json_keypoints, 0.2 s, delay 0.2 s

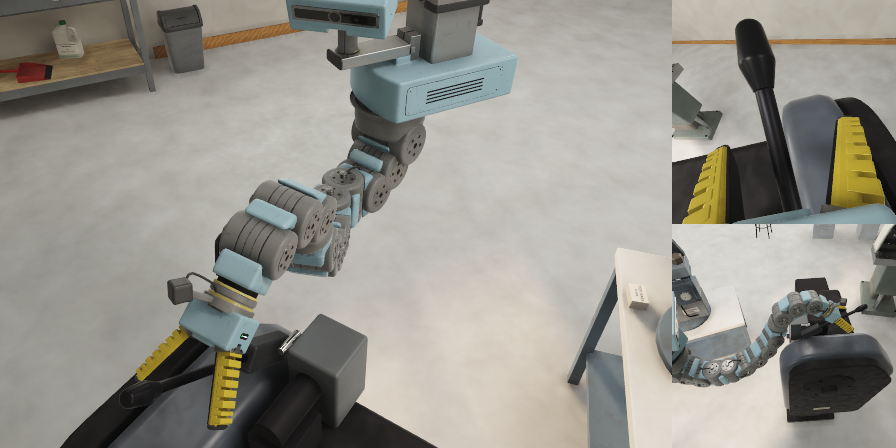R 726 510 1490, 69 42 -59, 51 -86 0, 91. Base. Camera 739 957 2122, -35 -68 -64, -89 46 1
{"arm": {"points": [643.0, 460.3, 1560.5, 697.7, 558.0, 1489.9, 754.8, 462.3, 1489.7]}, "base": [0.0, 0.0, 0.000]}

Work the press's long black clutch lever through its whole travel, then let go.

{"arm": {"points": [572.6, 420.5, 1588.6, 638.0, 523.9, 1538.3, 694.8, 427.9, 1538.4]}}
